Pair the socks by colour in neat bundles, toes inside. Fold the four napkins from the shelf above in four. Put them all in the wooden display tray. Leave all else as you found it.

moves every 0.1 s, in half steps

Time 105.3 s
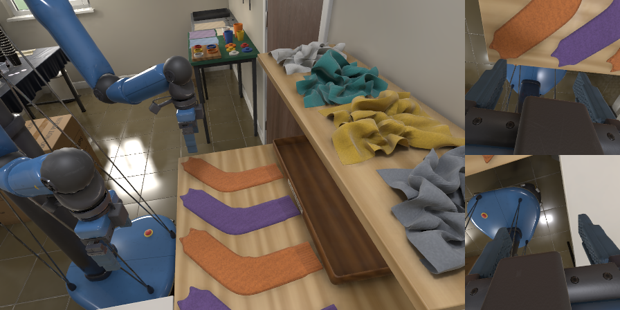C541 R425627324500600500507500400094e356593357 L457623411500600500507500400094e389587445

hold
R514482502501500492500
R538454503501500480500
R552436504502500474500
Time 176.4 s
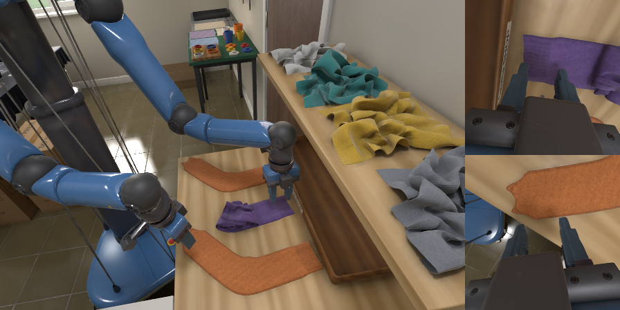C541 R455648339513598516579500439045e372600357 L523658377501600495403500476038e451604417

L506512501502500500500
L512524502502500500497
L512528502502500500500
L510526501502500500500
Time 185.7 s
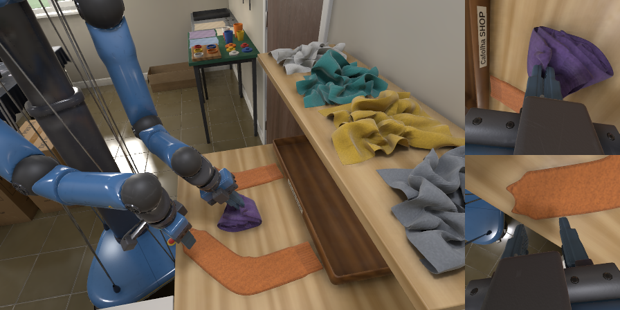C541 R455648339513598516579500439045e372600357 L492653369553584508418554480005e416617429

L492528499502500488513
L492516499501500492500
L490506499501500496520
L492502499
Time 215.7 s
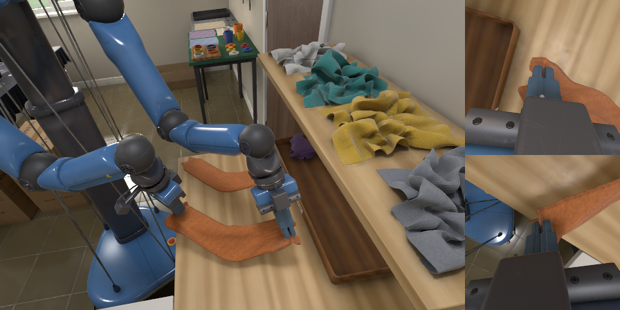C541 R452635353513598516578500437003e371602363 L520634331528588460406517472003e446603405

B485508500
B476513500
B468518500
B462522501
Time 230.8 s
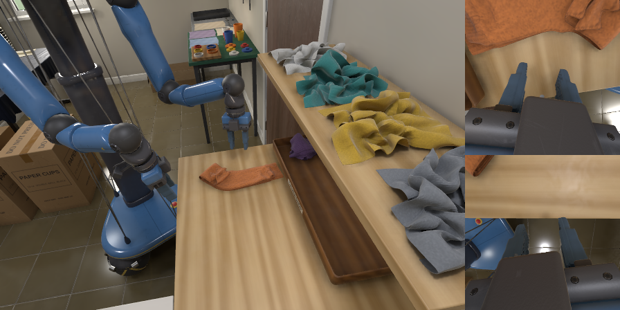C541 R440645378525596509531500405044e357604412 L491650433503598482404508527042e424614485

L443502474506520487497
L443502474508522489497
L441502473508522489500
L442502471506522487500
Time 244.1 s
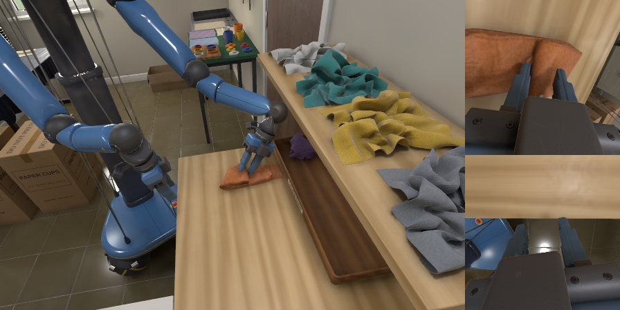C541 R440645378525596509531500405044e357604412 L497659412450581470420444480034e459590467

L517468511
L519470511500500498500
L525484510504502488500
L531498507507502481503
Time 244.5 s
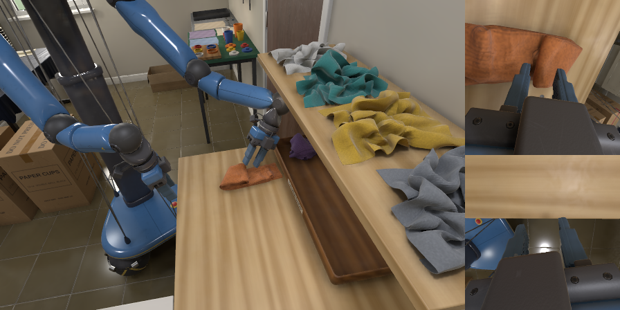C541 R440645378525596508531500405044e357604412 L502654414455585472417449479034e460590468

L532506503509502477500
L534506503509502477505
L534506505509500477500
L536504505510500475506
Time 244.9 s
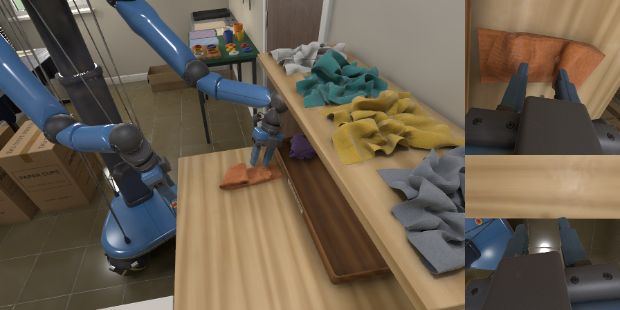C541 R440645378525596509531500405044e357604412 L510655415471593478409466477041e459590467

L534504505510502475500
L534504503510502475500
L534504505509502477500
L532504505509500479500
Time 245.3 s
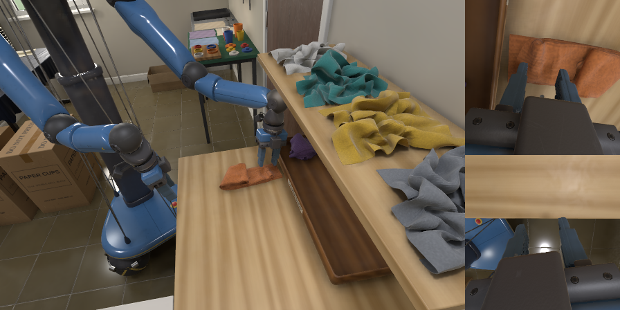C541 R440645378525596508531500405044e357604412 L518656416488598486404485476041e457591466

L520502503506500485500
hold
hold
hold
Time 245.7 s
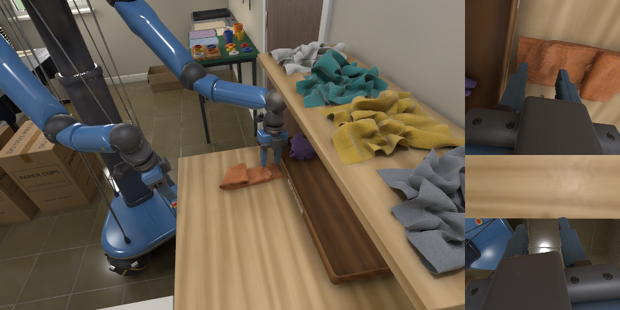C541 R440645378525596508531500405044e357604412 L519657416492599488403490476041e456591465

L501510496504500501500
L503522494508502499500
L503526494508504497500
L503524496508504497500
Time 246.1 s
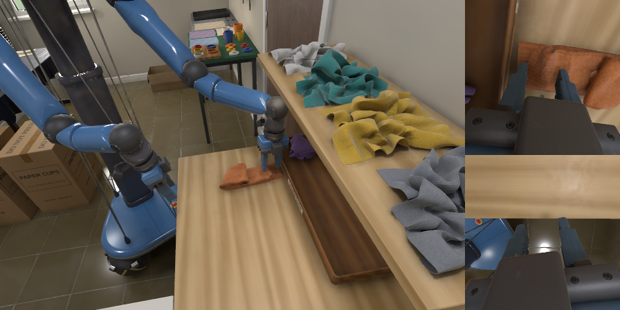C541 R440645378525596508531500405044e357604412 L520662415493600493403492477041e458588463

L500524498506502499500
L500522500
L500522500
L500520500500500500496
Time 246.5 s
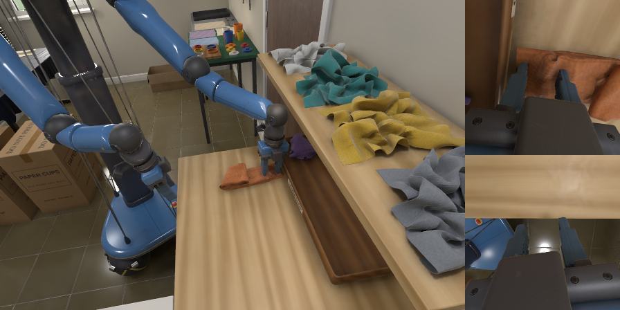C541 R440645378525596508531500405044e357604412 L520667415493600495403492478041e460584460

L498512500
L496506499500500500490
L494506499
L494504499500500500494
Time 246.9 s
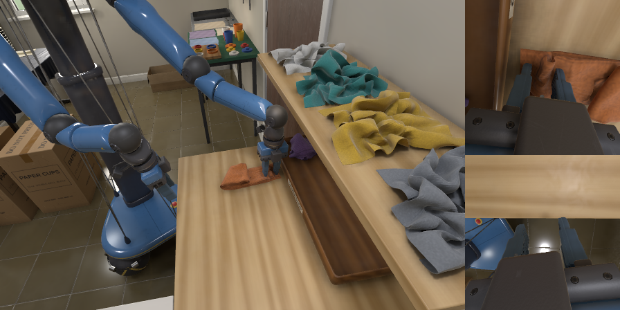C541 R440645378525596508531500405044e357604412 L520667414494600495403493478025e460584460

L492504499
L492504501500500502495
L492504501
L494504501500500500494
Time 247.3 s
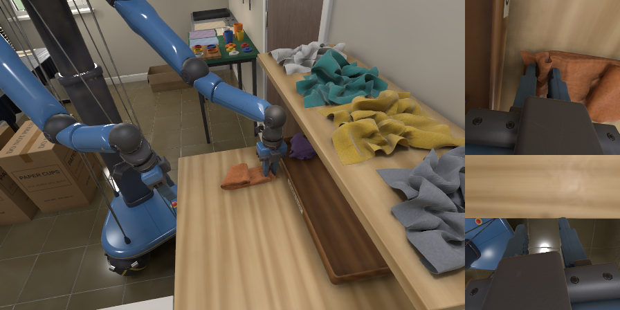C541 R440645378525596508531500405044e357604412 L518667414494600495403493478015e459585460

L494504501
L494504501500500502493
L494504499500500502493
hold
L496504501
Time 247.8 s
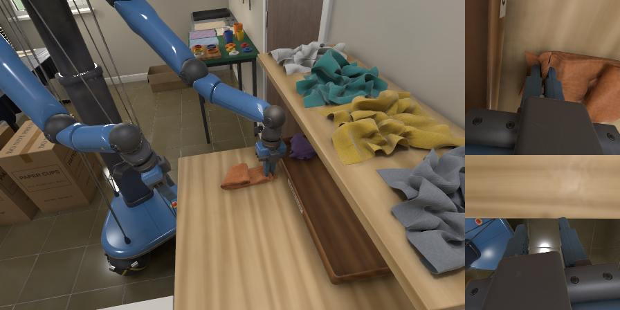C541 R440645378525596508531500405044e357604412 L518667414494600495403493478009e458586460

hold
hold
hold
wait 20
L494492501501500494500
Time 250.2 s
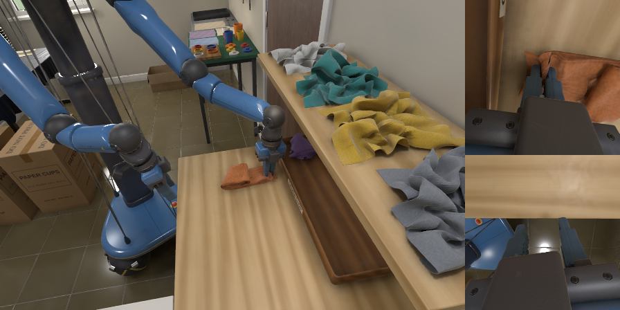C541 R440645378525596508531500405044e357604412 L518667414495600495403494478009e458586460

L492478501502500486500
L488470498505500482500
L484468498505500482500
L480468499503500482500
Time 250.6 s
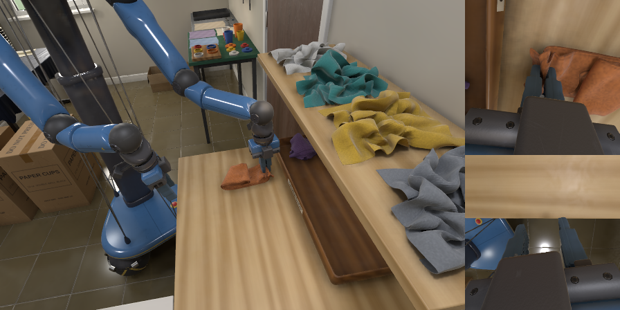C541 R440645378525596509531500405044e357604412 L515660414508600498403507478008e449596463

L476470497502500484500
L472472496504500484500
L468476495505500482500
L466478495503502482500
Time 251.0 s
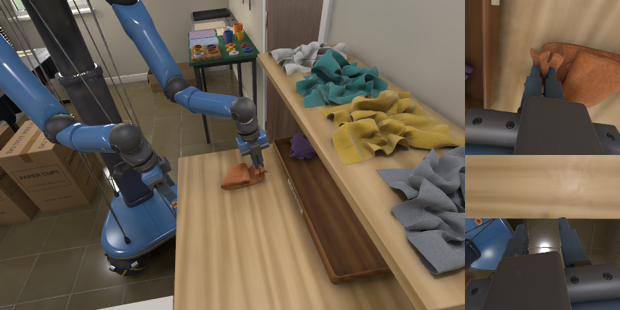C541 R440645378525596509531500405044e357604412 L509655413519598500404519478008e439603466

L464480495502502484500
L464484495504500484500
L464490495505500482500
L464494495505500482500
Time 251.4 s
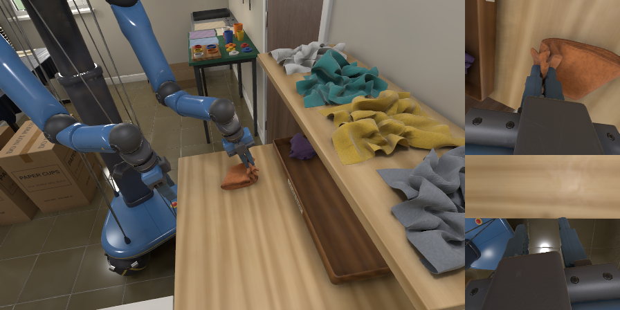C541 R440645378525596509531500405044e357604412 L500651412533594503408533480008e430608469

L464498495502500484500
L467502493502500484500
L468506495504500484500
L472510496505502482500
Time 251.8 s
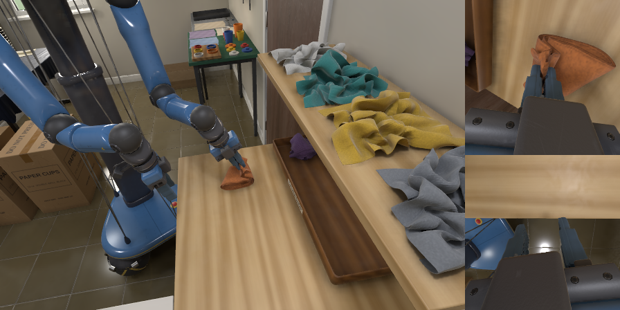C541 R440645378525596508531500405044e357604412 L494652411543590505412543481008e422611472

L477514495503502482500
L478518497502500484500
L482522497504500484500
L490524499505502482500
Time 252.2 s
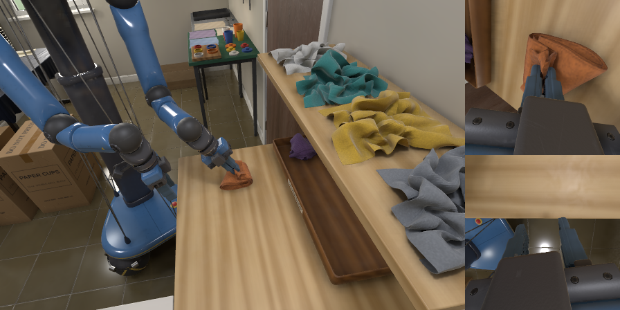C541 R440645378525596508531500405044e357604412 L489656409556582507419556483008e417613474

L492524499502502484512
L492516499501500490500
L492504499501500496519
L490500499500500500500
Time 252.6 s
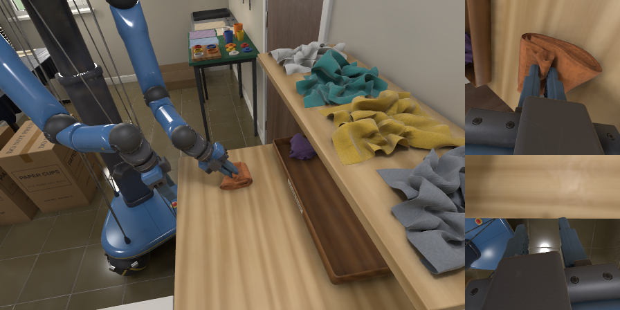C541 R440645378525596508531500405044e357604412 L488659409561579508423562484012e414614476

L486502498500500502522
L486502498
L486502498
L479502495
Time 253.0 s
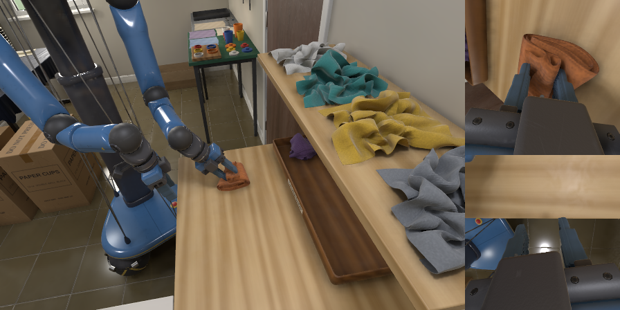C541 R440645378525596508531500405044e357604412 L484660409561579508423561484034e413614476

L471502494
L469500493
L472498496
L478484501
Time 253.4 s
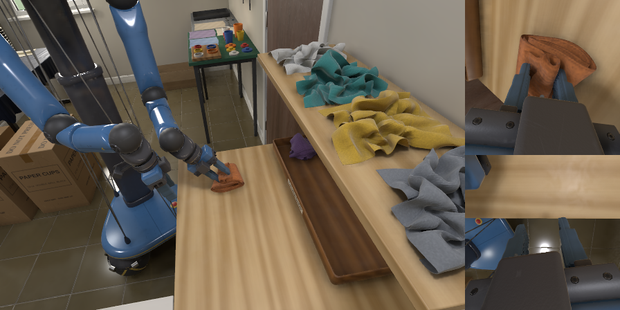C541 R440645378525596509531500405044e357604412 L478659408561579508423561484034e411614477

L487470506
L491464509
L492464513500500502512
L501476524494502513500
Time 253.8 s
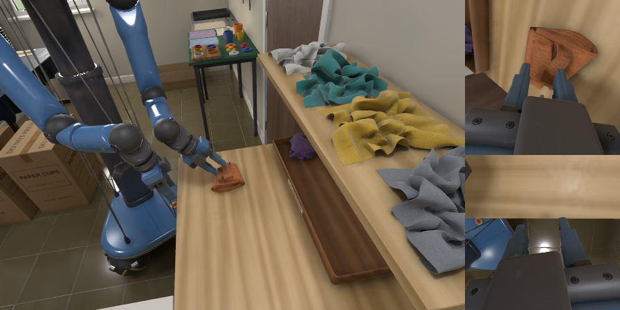C541 R440645378525596509531500405044e357604412 L476652410559580507421559484034e410615479

L511490534488504527524
L517494539487504531500
L514496540487506532521
L514494540487506532500
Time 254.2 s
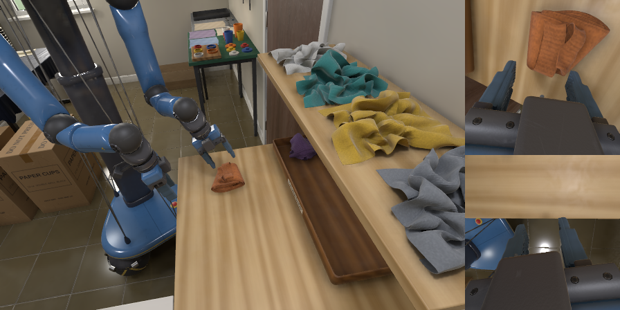C541 R440645378525596509531500405044e357604412 L479651419538592496409537482070e412616484

L514492540487506532511
L514492540487506532500
L515492539485506532512
L515492539486506530500
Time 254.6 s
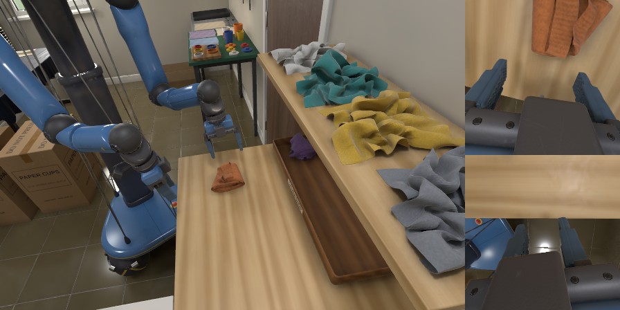C541 R440645378525596509531500405044e357604412 L482649427514598484402511484094e416616487

L513490538488504529500
L507494523493502519500
L501498506
hold
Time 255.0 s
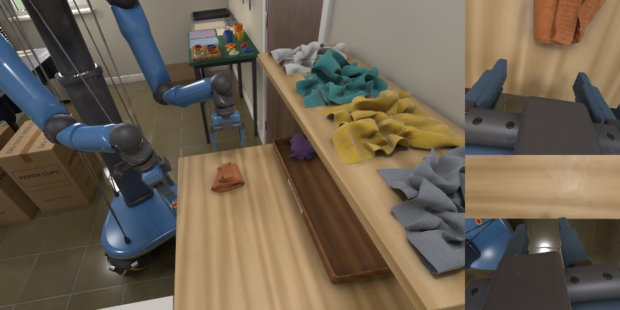C541 R440645378525596508531500405044e357604412 L483648432502598479401499486094e420615487

hold
hold
hold
L522504487506500501500
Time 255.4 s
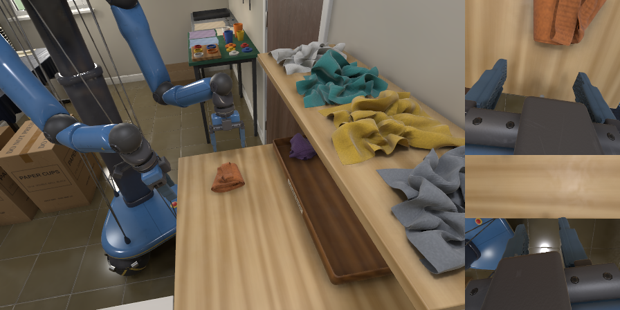C541 R440645378525596508531500405044e357604412 L484648431502598480401499486094e420615487

L542508474510498501500
L547508468512498502500
L547508468512498502500
L547508468512496502500
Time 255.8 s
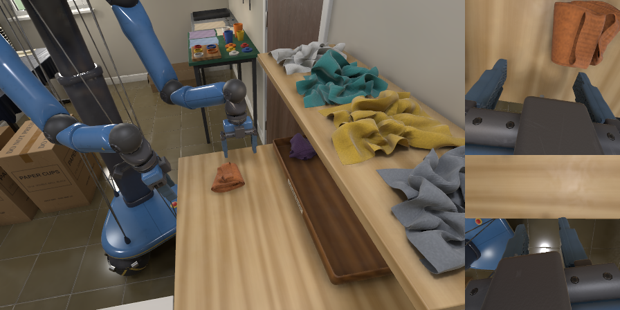C541 R440645378525596508531500405044e357604412 L495650424501599489401499484094e430611478

L543508470510496501500
L533514470506498499500
L520524471
L514528470
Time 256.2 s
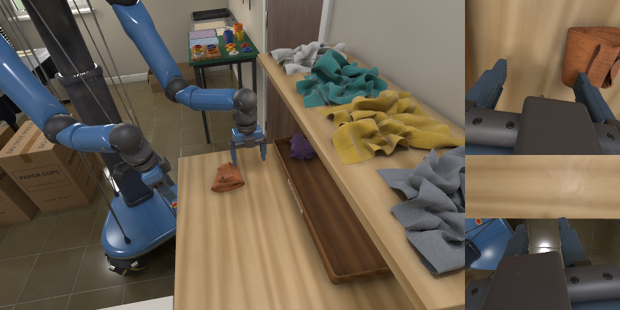C541 R440645378525596508531500405044e357604412 L501655417501600493402500483094e438605471

L512524471
L497514481
L481504491
L472500496500500500500
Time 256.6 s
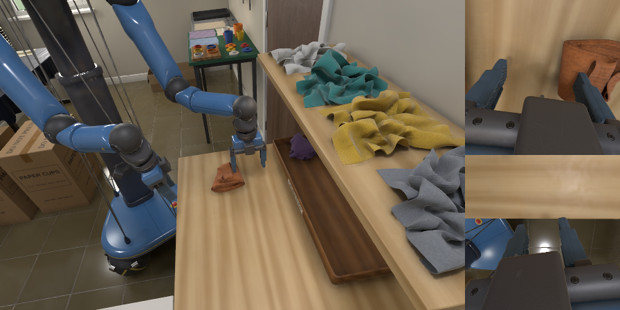C541 R440645378525596509531500405044e357604412 L500657413501600493402500482094e438604469

L472498498
L470500498
L472500496
L476502497
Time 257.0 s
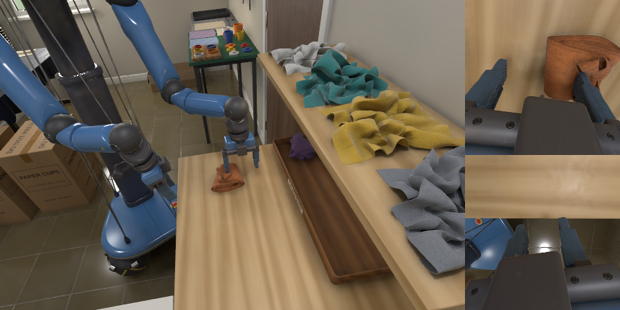C541 R440645378525596509531500405044e357604412 L493657413501600493402500482094e434606470

L476502497
L476500497
L478502497
L478502497
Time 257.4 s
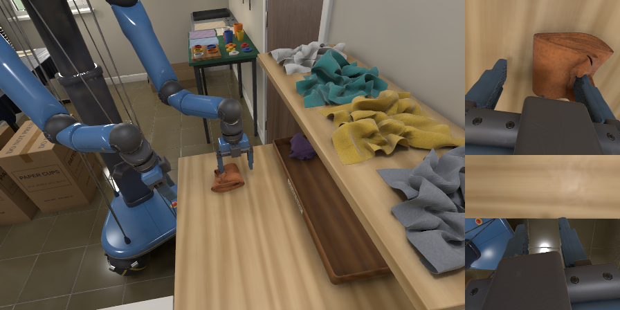C541 R440645378525596508531500405044e357604412 L488658412501600493402500482094e431608471

L478500497
L478502499
L478504499
L478504499
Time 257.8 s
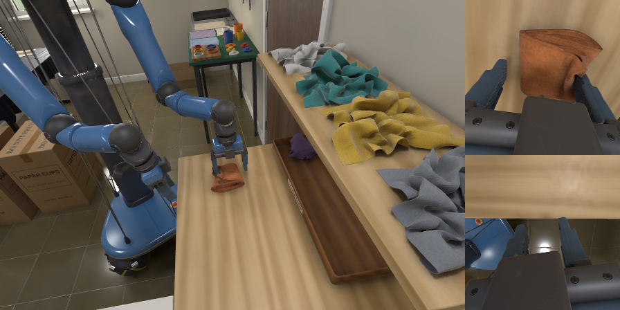C541 R440645378525596509531500405044e357604412 L483659412501600493402500483094e428609472

L480502499
L488500500
L496500501
hold
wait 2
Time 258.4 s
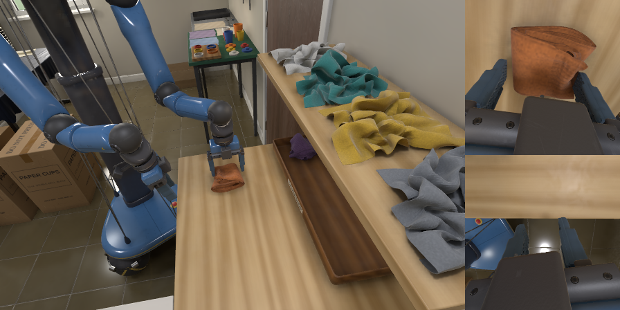C541 R440645378525596508531500405044e357604412 L481659412501600493402500483094e427610473

hold
L498508500500502500500
L498516498500504500500
L498518498502504500500
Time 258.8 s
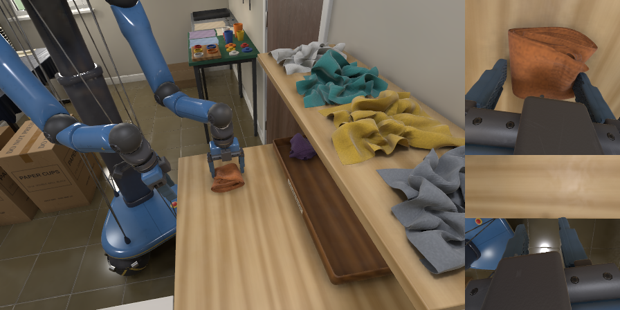C541 R440645378525596508531500405044e357604412 L481661411501600494401500484094e426610473

L498516498502504500500
L498518500500506500500
L498518500500506500500
L498518500502504500500
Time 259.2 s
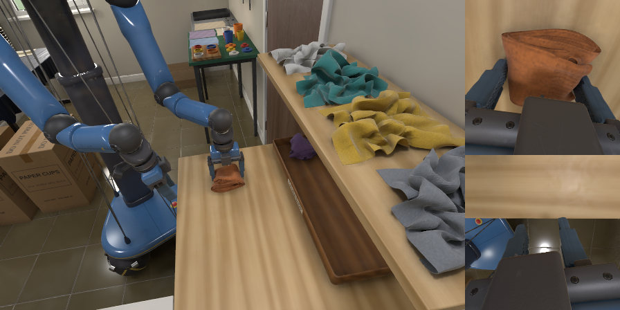C541 R440645378525596508531500405044e357604412 L481665411500600494401500488094e426610473

L498516498502504500500
hold
L500502500
L500500502500500500490
hold
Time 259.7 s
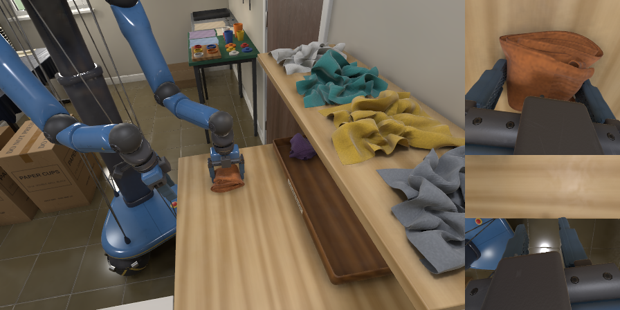C541 R440645378525596508531500405044e357604412 L481667411500600495401499490094e427610473

hold
hold
hold
hold
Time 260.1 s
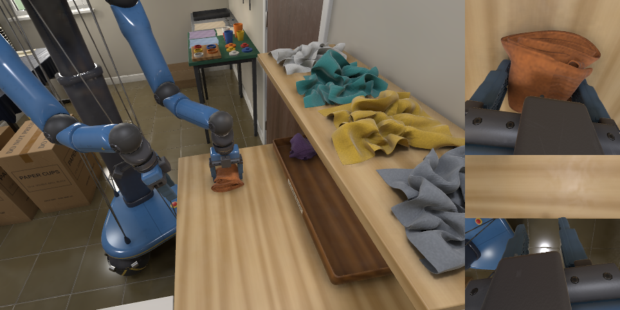C541 R440645378525596508531500405044e357604412 L481667411500600495401499490084e427610473

L500500500500500500490
L500500500500500500490
L500500500500500500497
hold
hold
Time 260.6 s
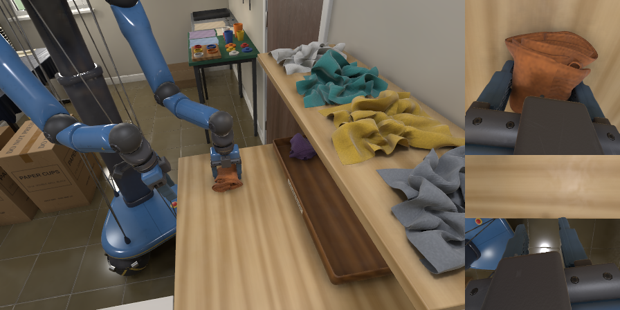C541 R440645378525596508531500405044e357604412 L481667411500600495401499490074e427610473

hold
hold
hold
L500500500500500500490
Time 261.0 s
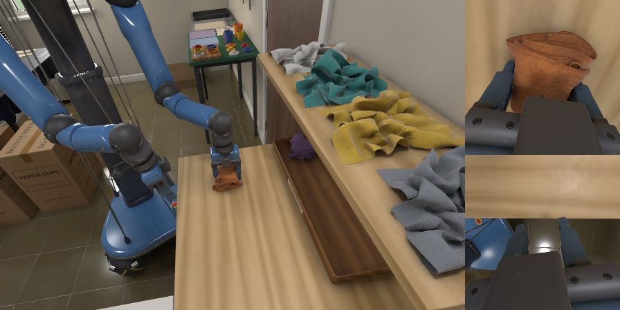C541 R440645378525596508531500405044e357604412 L481667411500600495401499490065e427610473

hold
L500500500500500500497
hold
L500500500500500500490
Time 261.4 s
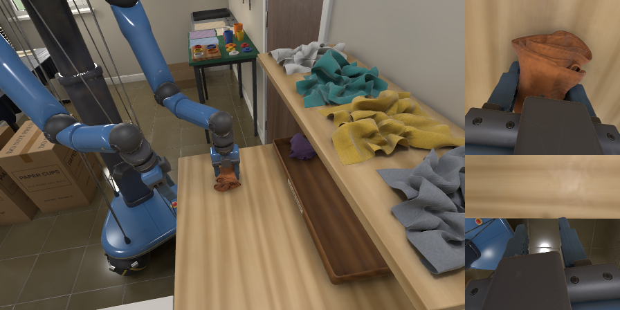C541 R440645378525596508531500405044e357604412 L481667411500600495401499490052e427610473

hold
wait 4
L500498500
L500486500
L500474500
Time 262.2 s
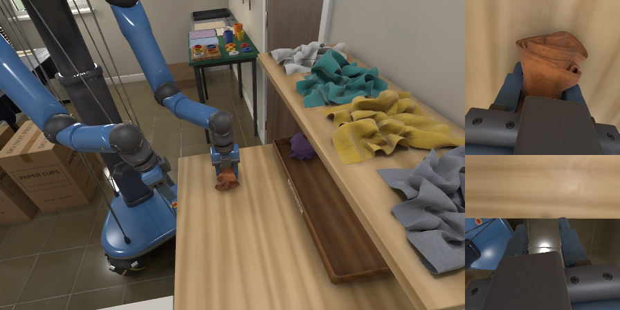C541 R440645378525596508531500405044e357604412 L481666411500600495401499490049e427610472

L500470500
L500468500
L498468500
L498468500
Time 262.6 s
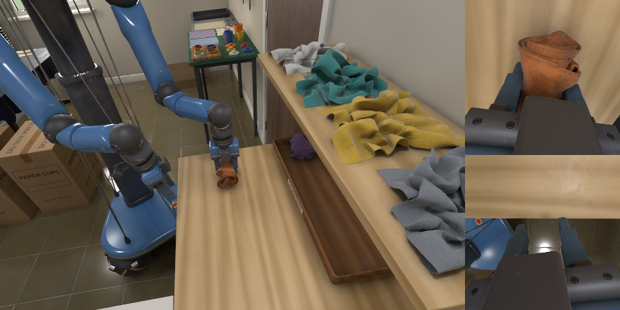C541 R440645378525596508531500405044e357604412 L481659411500600495401499490049e427610472

L500468500
L500472500
L500482500
hold
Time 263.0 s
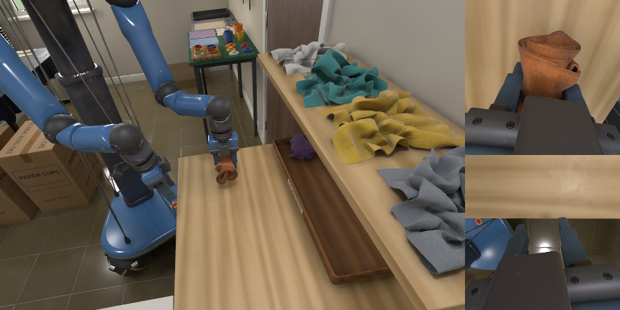C541 R440645378525596509531500405044e357604412 L481653411500600495401499490049e428609472

hold
hold
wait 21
B501499502
B501498504
